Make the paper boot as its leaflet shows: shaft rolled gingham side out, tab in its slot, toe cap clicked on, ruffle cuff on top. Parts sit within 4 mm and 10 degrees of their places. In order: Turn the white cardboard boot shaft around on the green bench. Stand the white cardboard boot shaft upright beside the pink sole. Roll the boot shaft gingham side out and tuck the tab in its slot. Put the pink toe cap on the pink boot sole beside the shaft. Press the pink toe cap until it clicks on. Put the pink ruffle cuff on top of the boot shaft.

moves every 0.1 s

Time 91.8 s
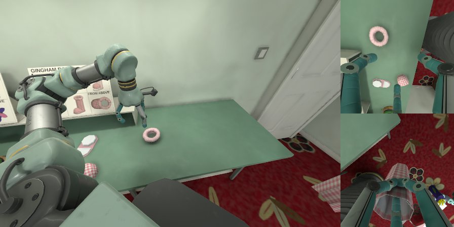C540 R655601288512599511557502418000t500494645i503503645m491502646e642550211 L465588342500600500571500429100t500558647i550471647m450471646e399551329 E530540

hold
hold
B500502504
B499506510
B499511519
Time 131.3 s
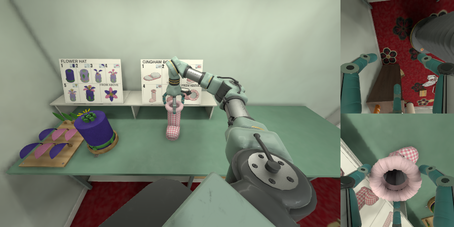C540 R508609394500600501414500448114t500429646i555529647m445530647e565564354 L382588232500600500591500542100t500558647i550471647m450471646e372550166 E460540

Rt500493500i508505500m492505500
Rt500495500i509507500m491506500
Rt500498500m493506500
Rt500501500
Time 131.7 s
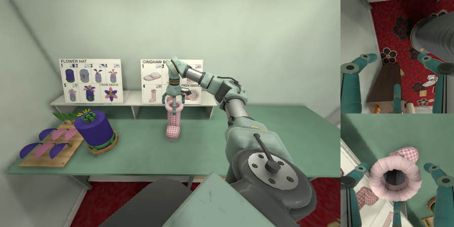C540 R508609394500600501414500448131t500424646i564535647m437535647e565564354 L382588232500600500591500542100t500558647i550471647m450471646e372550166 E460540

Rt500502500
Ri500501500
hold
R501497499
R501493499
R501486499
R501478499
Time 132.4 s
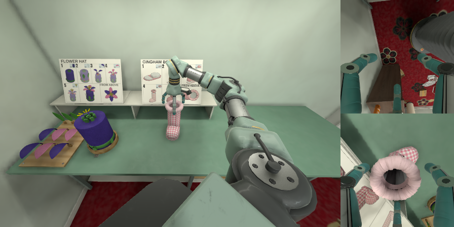C540 R508608394500600501414500448132t500426646i564537647m436537647e565563354 L382588232500600500591500542100t500558647i550471647m450471646e372550166 E460540

R501471498
R500466497
R502465492e501477499
R505466482
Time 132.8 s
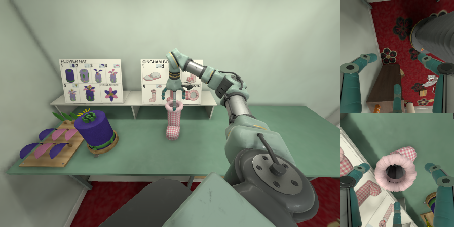C540 R508599393500600501414500448132t500426646i564537647m436537647e565558354 L382588232500600500591500542100t500558647i550471647m450471646e372550166 E460540

R509469468
R512472453e526485491
R516475442e530487489
R517476436
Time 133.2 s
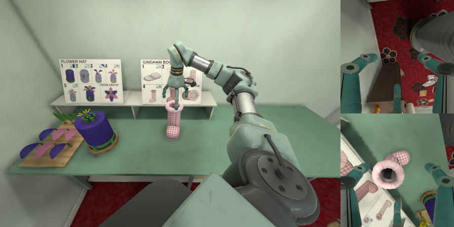C540 R511591382499600502414500448132t500426646i564537647m436537647e572553352 L382589232500600500591500542100t500558647i550471647m450471646e372550165 E460540

R518477434
R517478434
R516481442
R513485453
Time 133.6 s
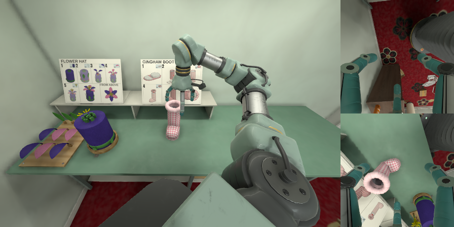C540 R516584363500600502414501448132t500426646i564537647m436537647e580550348 L382588232500600500591500542100t500558647i550471647m450471646e372550166 E460540

R509489468
R505493481
hold
hold
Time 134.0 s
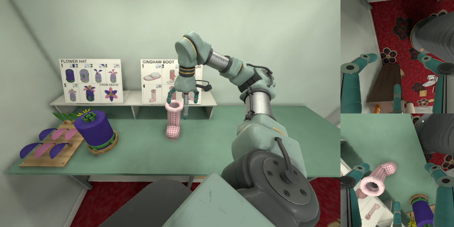C540 R518581355500600501414500448132t500426646i564537647m436537647e582550347 L382588232500600500591500542100t500558647i550471647m450471646e372550166 E460540

hold
R501499499
hold
hold
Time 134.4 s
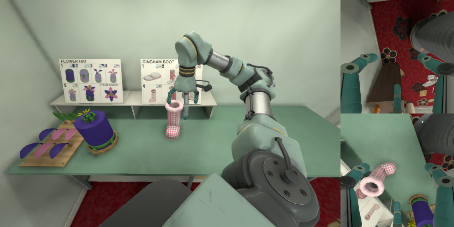C540 R518581355500600501414500448132t500426646i564537647m436537647e582550347 L382588232500600500591500542100t500558647i550471647m450471646e372550166 E460540

hold
hold
hold
hold
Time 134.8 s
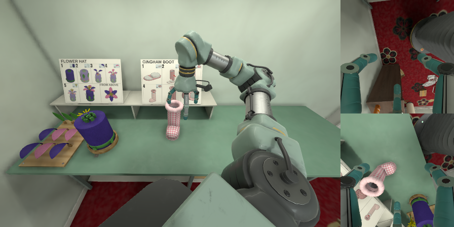C540 R518581355500600501414500448132t500426646i564537647m436537647e582550347 L382588232500600500591500542100t500558647i550471647m450471646e372550166 E460540

done
